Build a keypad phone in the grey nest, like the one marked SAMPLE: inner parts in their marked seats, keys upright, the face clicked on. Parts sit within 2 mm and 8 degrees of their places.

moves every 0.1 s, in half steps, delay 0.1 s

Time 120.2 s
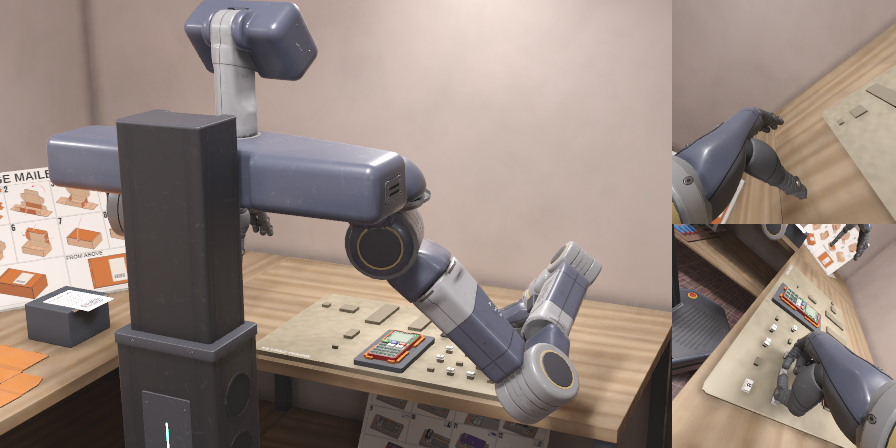C516 R569688661497600502414497550001t518534606i518558608m507544570r490541562l479540556e569658582 L457652735512597523456526414096t515512623i521394624m504394625r487393622l472396602e432677669

R497482500
R488468504
R473460510500500497500
R445470523501500494500e508496514
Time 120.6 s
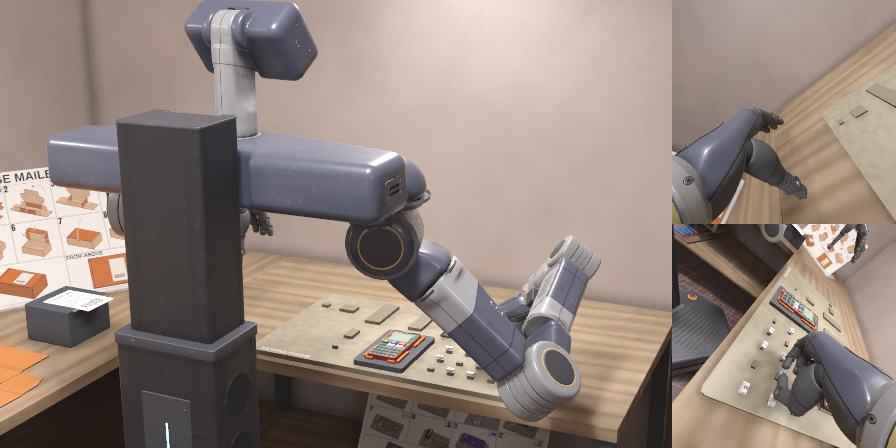C516 R567683661498600502414497550001t517534606i518558608m507544570r490541562l479540556e570657583 L457652735512597523456526414096t515512623i521394624m504394625r487393622l472396602e432677669

R417486536500500490500e502504523
R404496541500500490500e499508533
R401498544500502490500
R401498544500502490500
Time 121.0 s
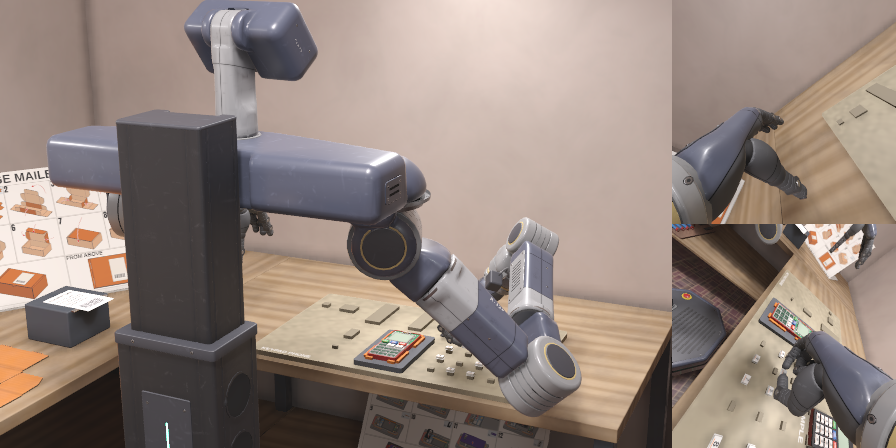C516 R550680670505600502414503550001t517534606i518558608m507544570r490541562l479540556e570658590 L457652735512597523456526414096t515512623i521394624m504394625r487393622l472396602e432677669

R401500541502500489500
R403500540503500490500
R409500538501500492500e501494569
R428500531501500492500e501490559
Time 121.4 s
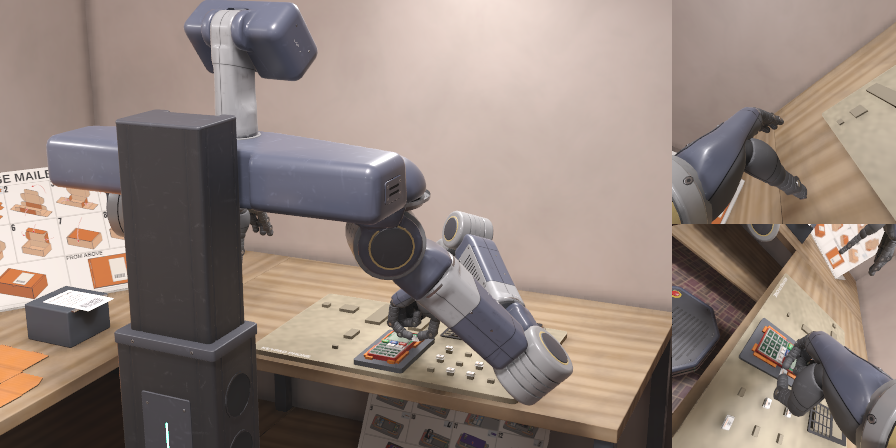C516 R529681679513599502414510551001t517534606i518558608m507544570r490541562l479540556e570658604 L457652735512597523456526414096t515512623i521394624m504394625r487393622l472396602e432677669

R451502521e497496540
R474504509502500499500
R490506503
hold
